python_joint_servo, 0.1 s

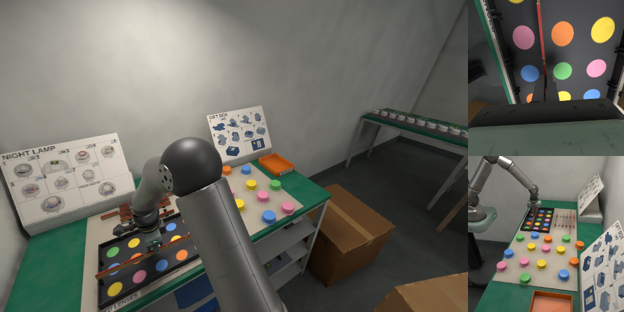R joints -6 30 11 109 -5 41 -71, 512 130 63, 0 4 -100, 100 0 0, 2. Torso joints 473. Base. Camera 9 103 708, 73 -45 -52, -52 -85 0
arm.servo_j([-0.098, 0.532, 0.190, 1.902, -0.086, 0.710, -1.241])
arm.gripper.move(0.002)
torso.move(0.473)
base.move(0.000, 0.000, 0.000)

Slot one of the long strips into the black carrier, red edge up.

arm.servo_j([-0.094, 0.543, 0.189, 1.910, -0.089, 0.690, -1.246])
arm.gripper.move(0.000)
